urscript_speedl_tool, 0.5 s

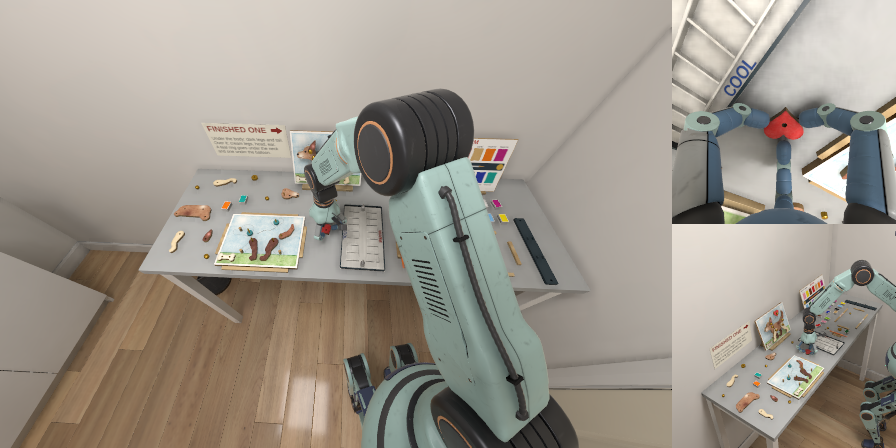R -35 659 447, 0 100 0, -99 0 -13, 37, tips 0 -26 133, 23 13 133, -23 13 133. Base. Camera 665, 0 81 58, 100 0 0

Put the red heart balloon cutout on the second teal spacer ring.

speedl(in_tool([0.000, 0.000, 0.000, 0.00, 0.00, 0.00]), a=5)
rq_move(211)
set_thumb([0.000, 0.014, 0.000])
set_index([-0.013, -0.008, 0.000])
set_middle([0.013, -0.008, 0.000])
set_base([0.000, 0.000, 0.000])
